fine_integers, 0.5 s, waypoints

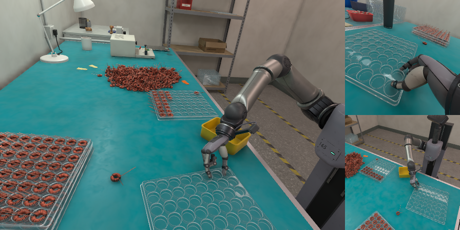R 603 71 15, -6 58 -81, 99 10 0, 21, tips 13 15 105, 13 61 106, 5 37 57, -8 35 51. Camera 861 469 449, -22 -84 -49, -98 19 11
60349,7136,1524,-17540,-19426,-5681,2144,1281,1468,10477,1262,6054,10554,529,3688,5720,-828,3493,5052

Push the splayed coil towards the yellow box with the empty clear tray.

63817,5936,1441,-17233,-19619,-5554,643,1227,1856,10425,1293,5665,10499,526,3690,5712,-826,3496,5046
